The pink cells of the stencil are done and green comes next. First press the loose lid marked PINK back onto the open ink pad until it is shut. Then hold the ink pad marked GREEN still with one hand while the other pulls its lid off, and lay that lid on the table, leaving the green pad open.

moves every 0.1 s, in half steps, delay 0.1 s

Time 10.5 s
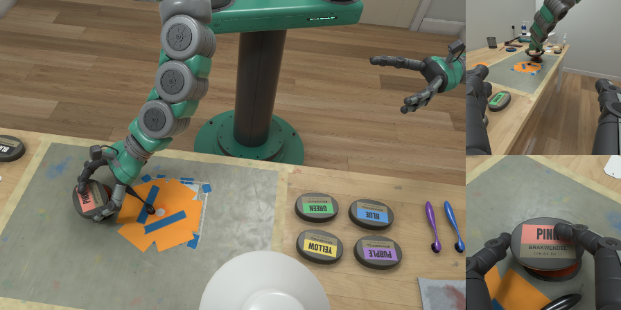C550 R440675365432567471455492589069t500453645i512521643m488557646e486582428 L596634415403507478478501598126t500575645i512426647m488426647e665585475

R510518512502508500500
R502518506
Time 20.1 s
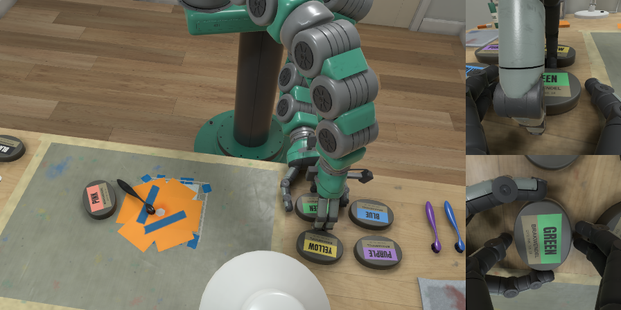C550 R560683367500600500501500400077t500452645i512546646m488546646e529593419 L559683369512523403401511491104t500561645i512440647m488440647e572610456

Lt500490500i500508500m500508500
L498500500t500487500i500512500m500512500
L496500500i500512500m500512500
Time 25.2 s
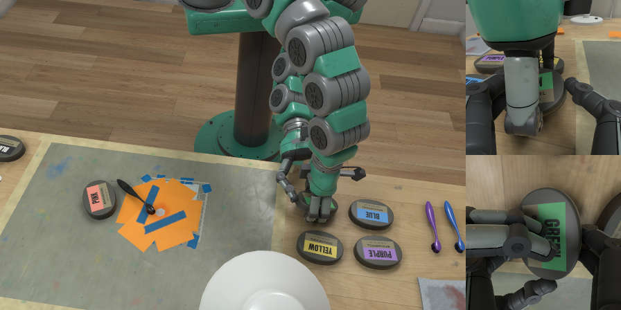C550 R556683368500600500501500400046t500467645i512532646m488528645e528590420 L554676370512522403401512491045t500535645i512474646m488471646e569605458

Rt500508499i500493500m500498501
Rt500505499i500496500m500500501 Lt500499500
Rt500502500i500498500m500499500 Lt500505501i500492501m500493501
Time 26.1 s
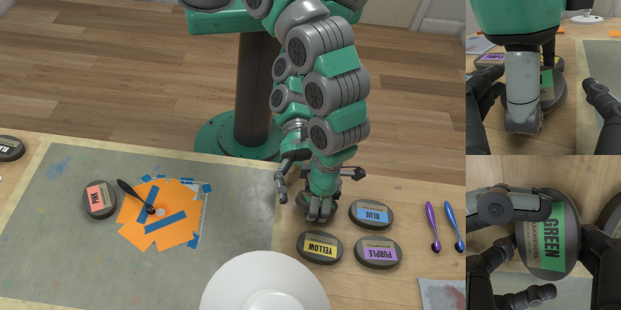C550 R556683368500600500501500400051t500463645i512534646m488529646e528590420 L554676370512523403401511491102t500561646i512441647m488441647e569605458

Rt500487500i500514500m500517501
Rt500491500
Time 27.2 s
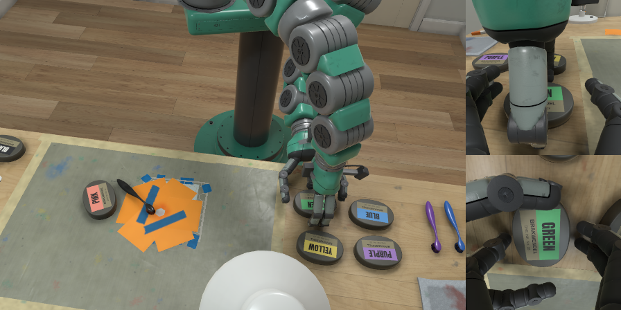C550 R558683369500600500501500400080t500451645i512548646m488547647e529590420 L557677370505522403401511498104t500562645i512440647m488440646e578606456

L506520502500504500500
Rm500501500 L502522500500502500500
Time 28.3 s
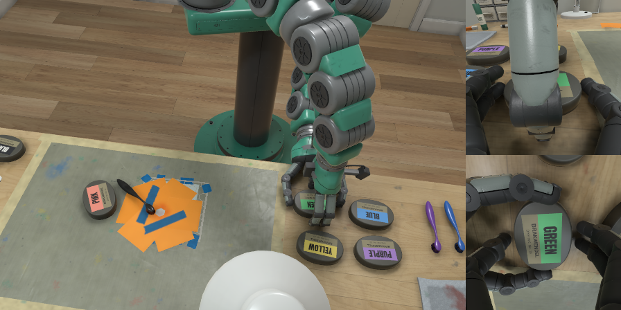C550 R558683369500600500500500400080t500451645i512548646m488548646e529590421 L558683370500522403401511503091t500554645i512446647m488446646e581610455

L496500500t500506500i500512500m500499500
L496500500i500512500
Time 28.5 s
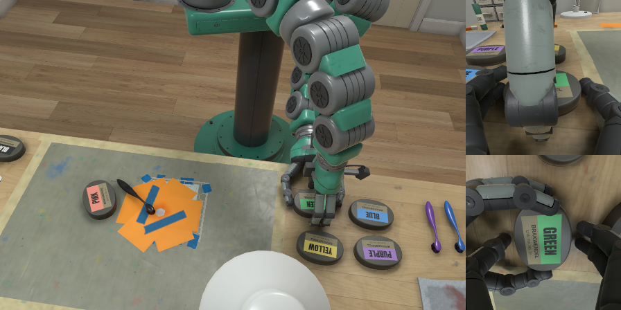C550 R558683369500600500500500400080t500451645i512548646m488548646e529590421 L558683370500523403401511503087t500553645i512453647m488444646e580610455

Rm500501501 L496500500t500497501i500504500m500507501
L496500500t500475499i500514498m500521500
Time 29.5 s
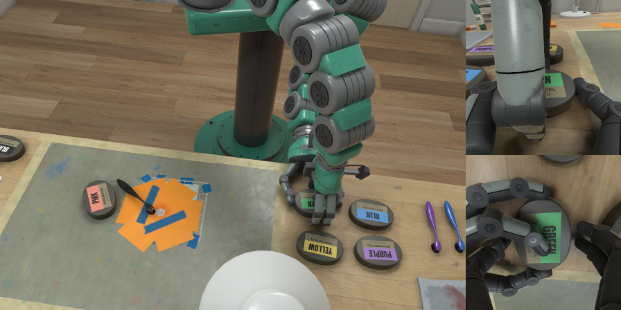C550 R558683369500600500500500400080t500451645i512548646m488548647e529590421 L556683370500523403401511503061t500544645i512492640m488440645e579610455

Rm500501499 L500494500
L500496500
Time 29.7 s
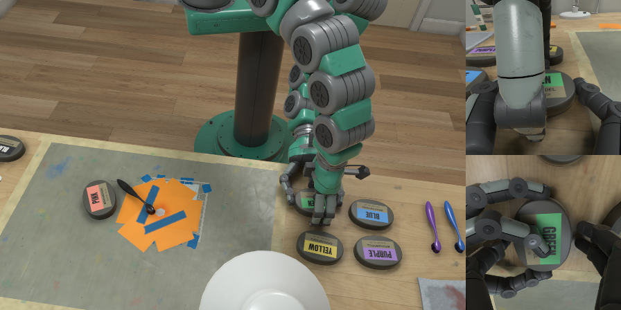C550 R558683369500600500500500400080t500451645i512548646m488548647e529590421 L556682370500523403401510503061t500544645i512492640m488440645e579609455

L500496500
Rm500501500
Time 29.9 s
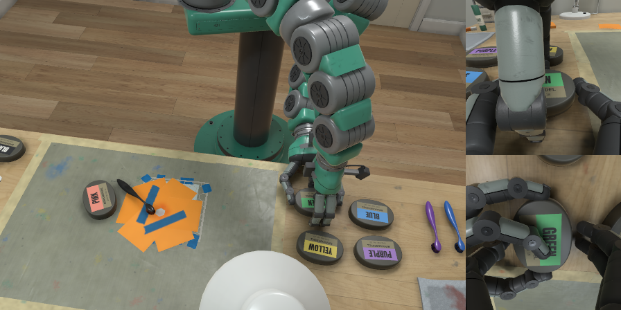C550 R558683369500600500500500400080t500451645i512548646m488548646e529590421 L556682371500523403401511503061t500544645i512492640m488440645e579609455

hold
hold
Rt500505500i500494500m500494500 L500500500502500500500
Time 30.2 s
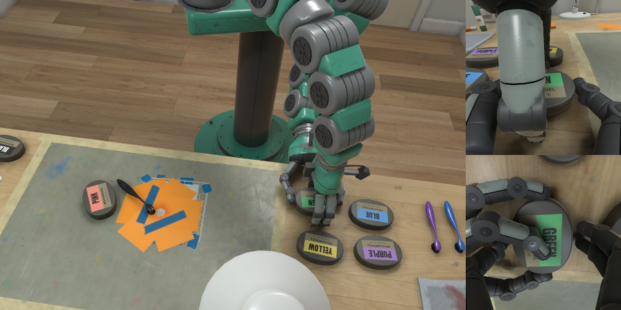C550 R558683369500600500500500400080t500451645i512548646m488548646e529590421 L556681370500523403401511503061t500544645i512492640m488440645e579609455

Rt500511500i500488500m500488500 L500500498504500500500
Rt500511500i500487500m500487500
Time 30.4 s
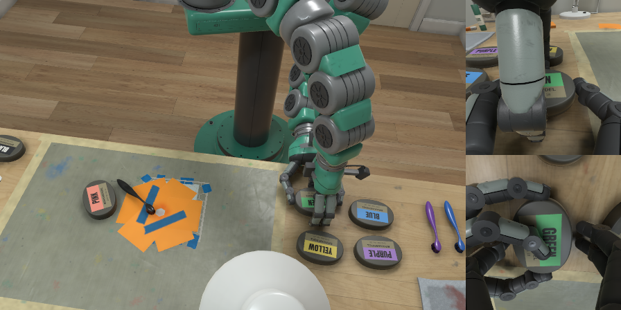C550 R558683369500600500500500400073t500455645i512544646m488545646e529590421 L556681370500524403401510503061t500544645i512492640m488440645e580608455

Rt500509500i500489500m500488500
Rt500498500i500500501m500499500
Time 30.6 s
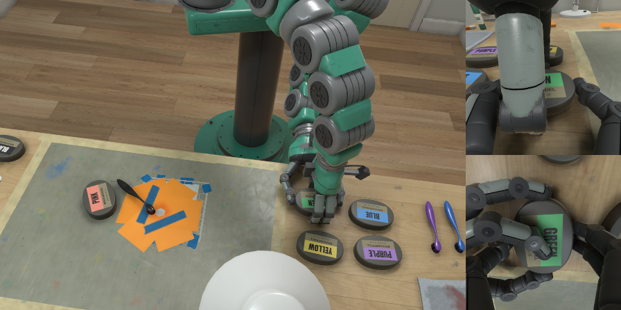C550 R558683369500600500500500400065t500458646i512539646m488539646e529590421 L556681370500524403401511503061t500544645i512492640m488440645e580608455

Rt500514498i500490499m500490499
Rt500530492i500478496m500479496
Rt500542486i500469492m500470493
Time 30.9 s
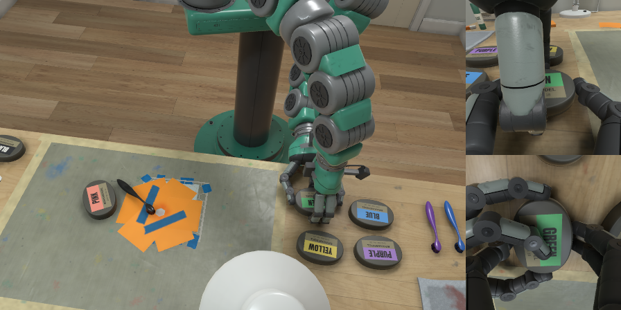C550 R558683369500600500500500400063t500459645i512539646m488539646e529590421 L556681370500524403401510503061t500544645i512492640m488440645e580608455

Rt500539487i500469492m500470493
Rt500540486i500466491m500468492
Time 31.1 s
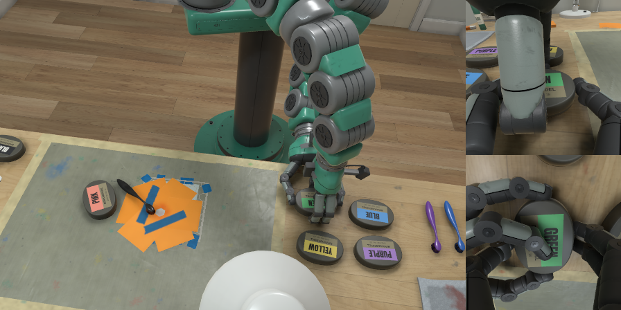C550 R558683369500600499500499400061t500461645i512539646m488539646e529590421 L556681370500524403401511503061t500544645i512492640m488440645e580608455

hold
Rt500539487
Rt500530492i500474495m500475495
Rt500511498i500491499m500491499
Rt500499500i500501500m500501500
Rt500499500
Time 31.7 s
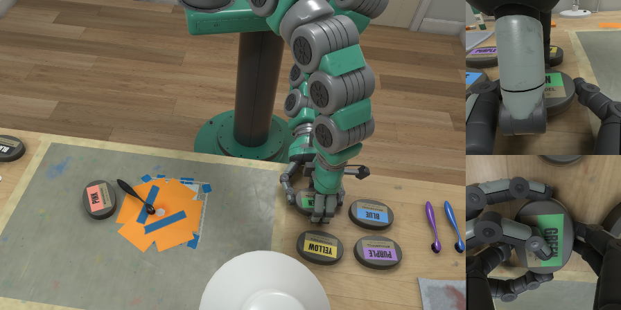C550 R558683369500600499500499400063t500460645i512539646m488539646e529590421 L556681370500524403401511503061t500544645i512492640m488440645e580608455

Rt500499500i500502500m500502500
Rt500499500i500503500m500503500
hold
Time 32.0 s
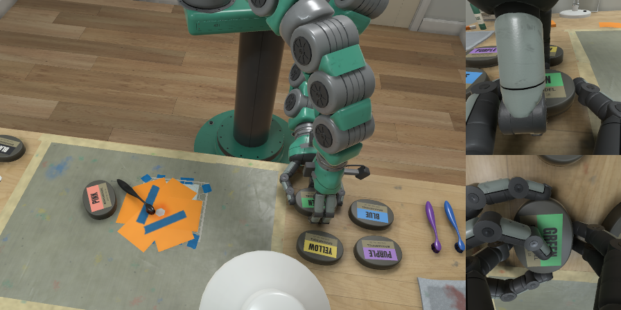C550 R558683369500600500500500400066t500457645i512540646m488540646e529590421 L556681370500524403401511503061t500544645i512492640m488440645e580608455

Ri500503500m500503500
hold
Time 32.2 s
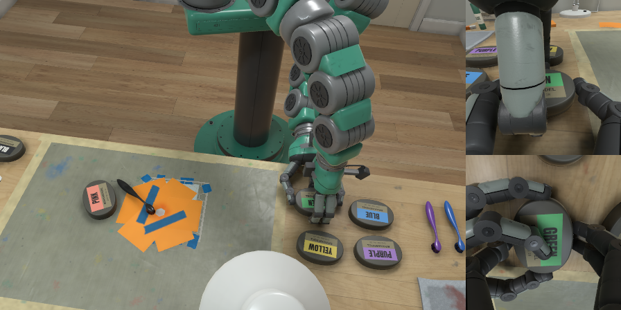C550 R558683369500600500500500400068t500457645i512541646m488541646e529590421 L556682370500524403401510503061t500544645i512492640m488440645e580608455

Ri500503500m500502500 L500500500504500500500
L500500500506500500500
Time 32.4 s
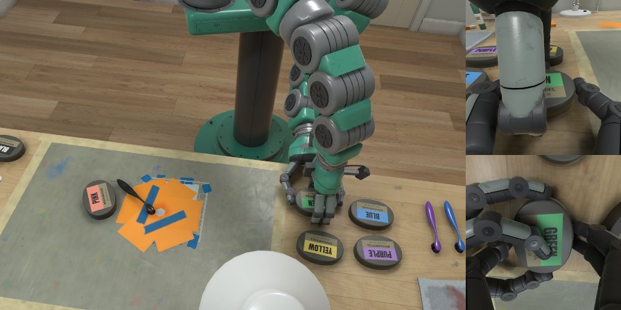C550 R558683369500600500500500400069t500457645i512542646m488542646e529590421 L556682370500525403401510503061t500544645i512492640m488440645e580608455

hold
Rm500502501
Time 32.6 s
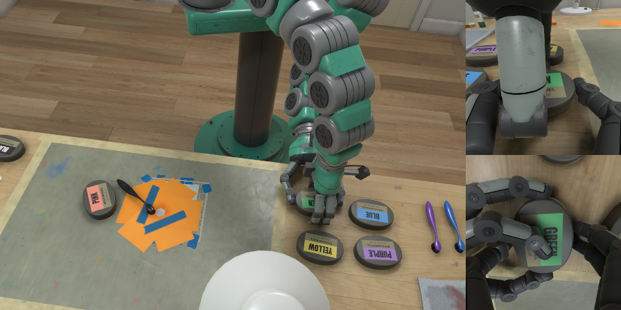C550 R558683369500600500500500400070t500457645i512544646m488543646e529590421 L557681370500527404401510503061t500544645i512492640m488440645e580607455

Ri500501501
Ri500500501
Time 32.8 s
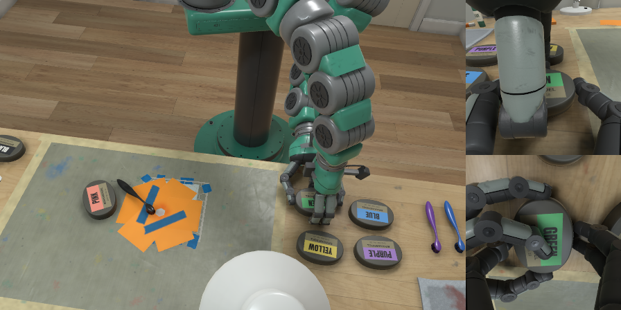C550 R558683369500600500500500400070t500457645i512544646m488543646e529590421 L557682370500527404401510503061t500544645i512492640m488440645e580607455

Rt500503500i500498500m500498500
Rt500505501i500491500m500494500 L500500500502500500500
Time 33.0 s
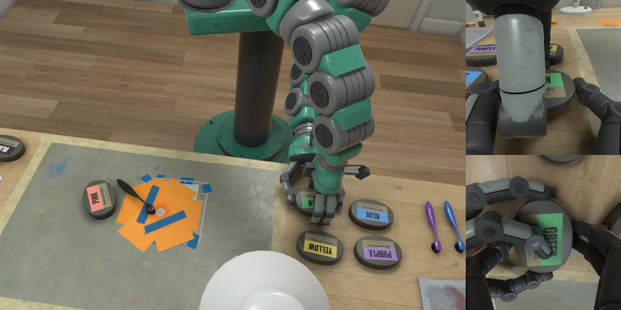C550 R558683369500600500500500400071t500457645i512545647m488543647e529590421 L556682370500527404401510503061t500544645i512492640m488440645e580607455

Rt500501501i500498500m500499500
Rt500509500i500495500m500494500 L500500500502500500500
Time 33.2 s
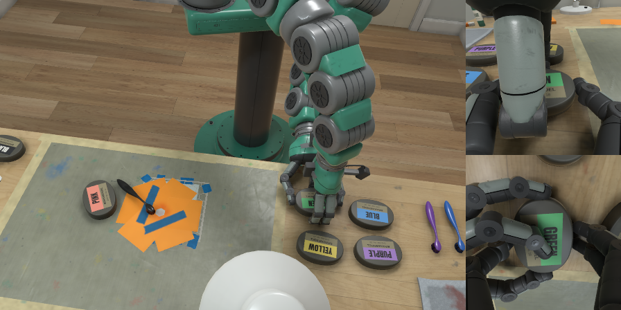C550 R558683369500600500500500400067t500458645i512541647m488541647e529590421 L556681370500527404401510503061t500544645i512492640m488440645e580606455

Rt500524495i500485498m500484498
Rt500538488i500474495m500472494
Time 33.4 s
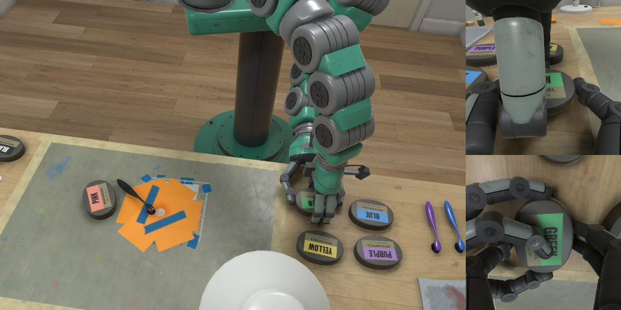C550 R558683369500600500500500400065t500459646i512541647m488541647e529590421 L556682370500528404401510503061t500544645i512492640m488440645e580606455

Rt500538487i500471494m500470493
Rt500540485i500467492m500467492
hold
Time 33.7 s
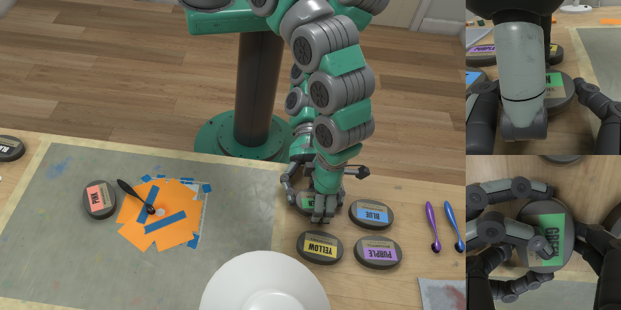C550 R558683369500600499500499400061t500462645i512540646m488540646e529590421 L556681370500528404401510503061t500544645i512492640m488440645e580606455

Rt500539486
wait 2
L500498502
L500492502
L500490502
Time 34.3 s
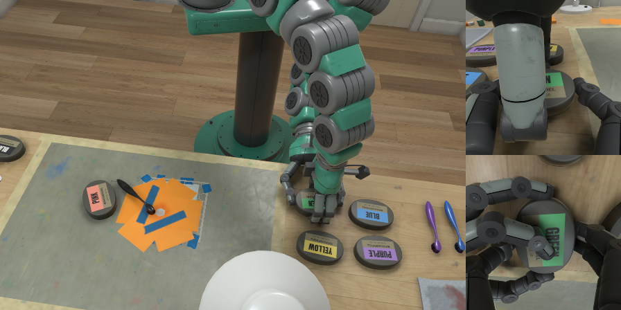C550 R558683369500600499500499400061t500462645i512540646m488540646e529590421 L556681370500528404401510503061t500544645i512492640m488440645e580605455

L500488502
L500486502
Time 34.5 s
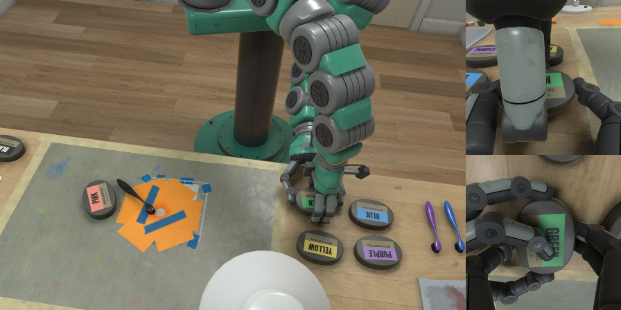C550 R558683369500600500500500400061t500462645i512540646m488540646e529589421 L556680370500528404401510503061t500544645i512492640m488440645e581605455

L500484502
L500488502
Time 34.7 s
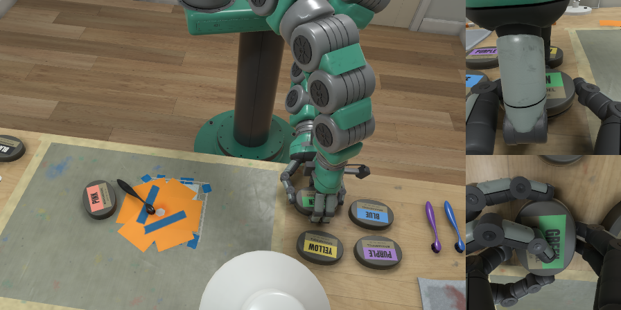C550 R558683369500600500500500400061t500462645i512540646m488540646e529590421 L556679370500528404401510503061t500544645i512492640m488440645e581604456

L500488500
hold
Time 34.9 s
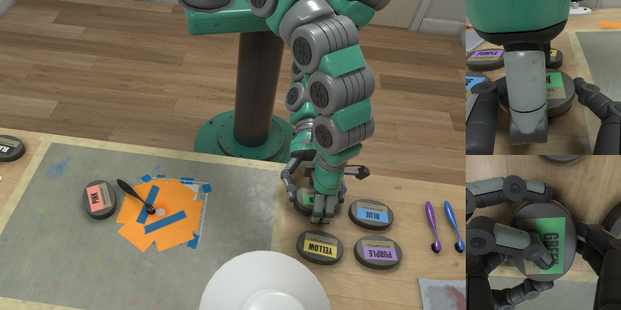C550 R558683369500600500500500400061t500462645i512540646m488540646e529590421 L556678370500528404401510503061t500544645i512492640m488440645e581603456

hold
hold
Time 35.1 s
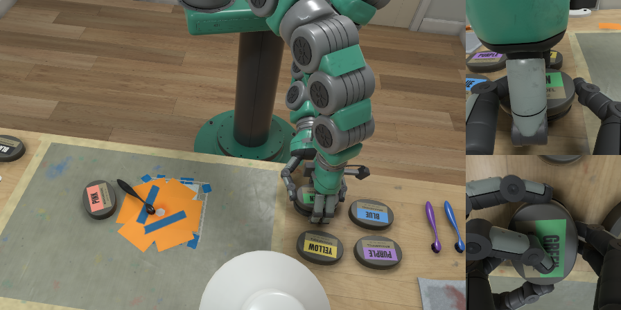C550 R558683369500600500500500400061t500462645i512540646m488540646e529590421 L556677370500528404401510503061t500544645i512492640m488440645e581602456

R500500500t500523495i500481497m500481497
R500498500t500502500i500498500m500498500
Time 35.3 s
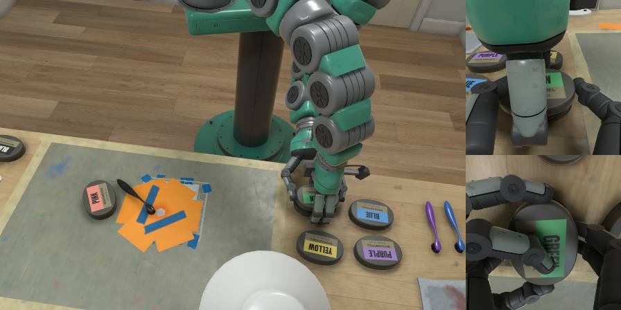C550 R558683369500600500500500400061t500462645i512540646m488540646e529590421 L556677370500528404401510503061t500544645i512492640m488440645e581602456

Rt500499500i500501500m500501500
Rt500499500i500501500m500501500
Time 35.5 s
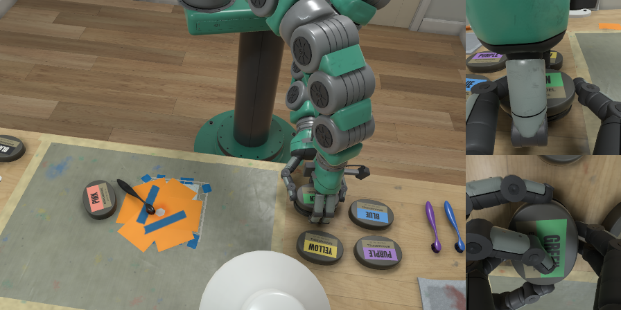C550 R558683369500600500500500400062t500461645i512541646m488540646e529590421 L556677370500528404401510503061t500544645i512492640m488440645e581602456

Rt500499500i500502500m500502500
Rt500498500i500502500m500502500
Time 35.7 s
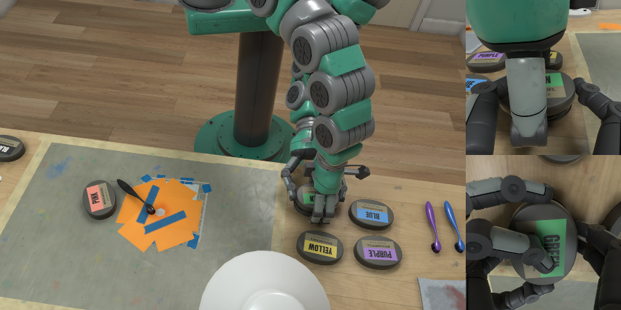C550 R558683369500600500500500400066t500459645i512542646m488542646e529590421 L556677370500528404401510503061t500544645i512492640m488440645e581602456

Rt500491500i500508500m500508500
Ri500507500m500507500
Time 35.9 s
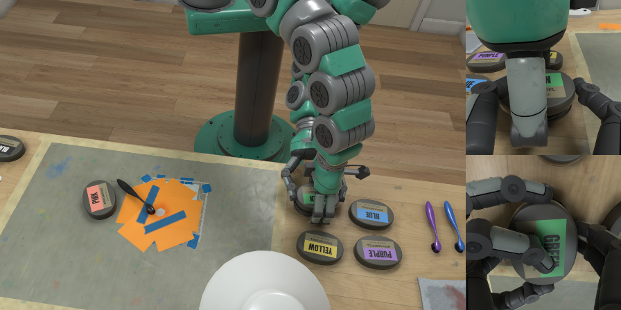C550 R558683369500600500500500400067t500458645i512543646m488543646e529590420 L556677370500528404401510503061t500544645i512492640m488440645e581602456

Rt500494500i500504500m500504500
hold
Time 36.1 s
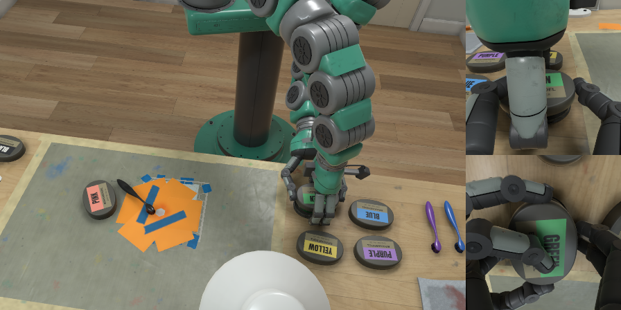C550 R558683369500600500500500400080t500452645i512548646m488548647e529590421 L556677370500528404401510503061t500544645i512492640m488440645e581602456

R500496500 Lt500466492i500498501m500548495
R500480500 Lt500473495i500494503m500543497
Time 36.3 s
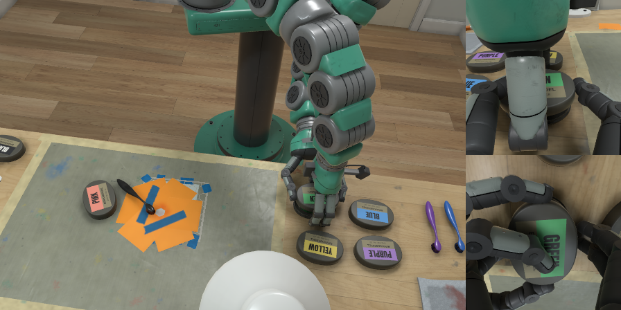C550 R558683369500600500500500400081t500451645i512549646m488548646e529590421 L556677370500528404401510503061t500544645i512492640m488440645e581602456

R500460500 Lt500478497i500490504m500539499
R500444500 Lt500482498i500490503m500536499
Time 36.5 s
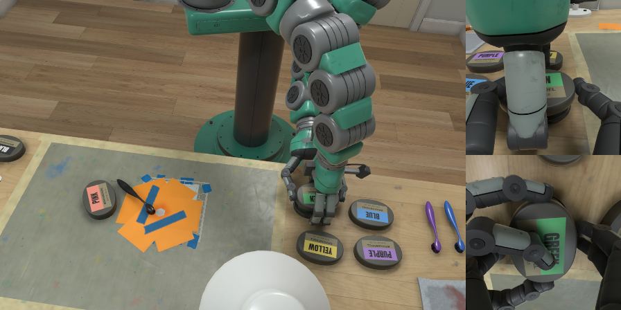C550 R558680369500600500500500400081t500451645i512549646m488548646e529587421 L556677370500528404401510503063t500544645i512489642m488440645e581602456

R502434500 Lt500484498i500491502m500534499
R500420498 Lt500486499i500494501m500533500
